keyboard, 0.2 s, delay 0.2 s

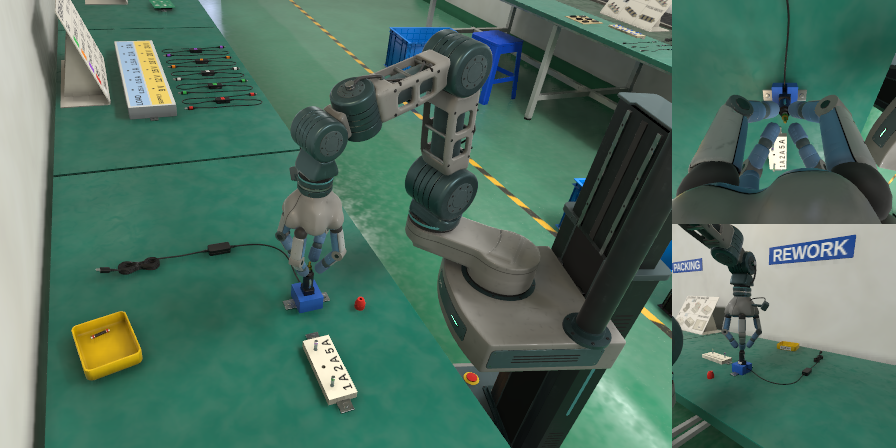R 8 637 762, 0 100 0, 92 0 -39, 25, tips 0 -22 158, 22 0 157, 0 22 158, -22 0 158. Base. Camera 1543, 5 58 81, 100 -9 0

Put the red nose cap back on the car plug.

> d24 r9 s1 z7
